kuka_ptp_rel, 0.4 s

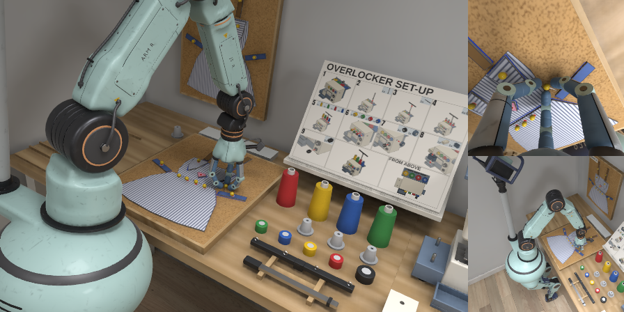R joints 16 26 124 6 22 140, 357 -107 15, -1 0 -100, -95 -31 1, 18, tips 0 -17 146, 15 8 146, -14 8 147. Torso joints 262. Base. Camera -525 -574 668, 78 40 -49, 50 -86 9

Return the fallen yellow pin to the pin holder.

PTP_REL {A1 -0.01, A2 0.15, A3 -0.02, A4 0.03, A5 -0.12, A6 -0.02}
GRIP(5.9)
SET_thumb({thumb_x 0.0, thumb_y 6.6, thumb_z 0.0})
SET_index({index_x -5.8, index_y -3.2, index_z 0.0})
SET_middle({middle_x 6.3, middle_y -4.3, middle_z 0.0})
